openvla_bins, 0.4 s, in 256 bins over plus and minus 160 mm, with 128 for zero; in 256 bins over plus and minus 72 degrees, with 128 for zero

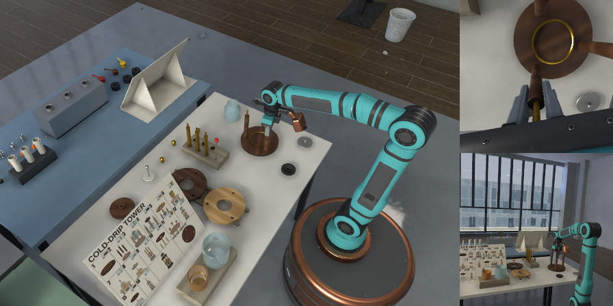R 177 -100 1679, -2 66 75, 38 -69 61, 21. Base. Camera 1340, 2 -66 -75

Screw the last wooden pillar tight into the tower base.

128 128 128 129 81 74 83 128 128 128
